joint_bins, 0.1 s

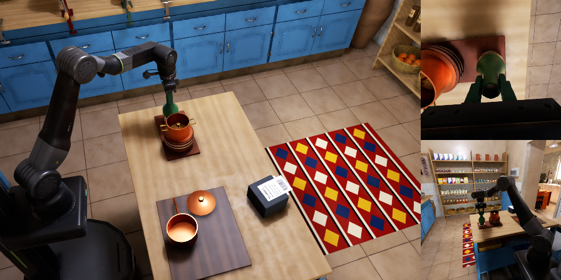R joints -39 47 55 0 78 34, 583 346 153, 0 0 -100, -9 100 0, 30. Torso joints 450. Base. Camera 488 -834 1212, 16 64 -75, 98 -22 2

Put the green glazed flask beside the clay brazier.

128 128 128 128 128 128 3 128 128 128 128
